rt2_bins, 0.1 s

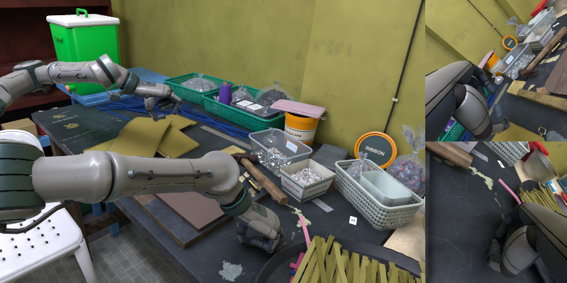R 724 -54 -3, -3 0 -100, 100 -9 -3, 0, tips 17 36 104, 18 61 105, 7 37 86, -9 31 79, -18 32 70. L 529 322 154, 36 9 -93, -93 -4 -37, 6, tips 17 -30 104, 18 -65 105, 6 -36 87, -9 -32 79, -18 -32 70. Camera 563 -543 511, 10 89 -45, 99 -10 2

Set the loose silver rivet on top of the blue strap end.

0 128 128 128 128 128 128 255 128 128 128 128 126 127 128 128 128 128 128 128 128 128 128 128 128 128 128 128 128 238 128 128 128 128 128 128 128 128 128 128 128 128 128 128 128
